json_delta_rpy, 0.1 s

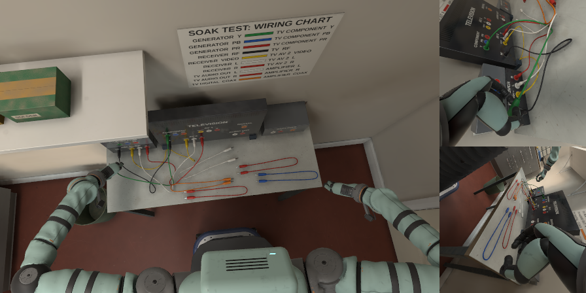R 344 -404 124, 39 -12 -91, 29 96 0, 8, tips 15 24 90, 15 54 92, 5 36 62. L 498 425 107, 33 23 -92, -57 82 0, 2, tips 15 -29 91, 15 -48 92, 6 -38 53. Base. Camera 225 44 1218, 28 -3 -96, -11 -99 0

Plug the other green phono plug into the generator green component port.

{"left": {"position": {"x": 4.4, "y": 0.5, "z": 2.3}, "rotation": {"roll": -0.1, "pitch": 0.1, "yaw": -2.8}, "grip": 0.00}}
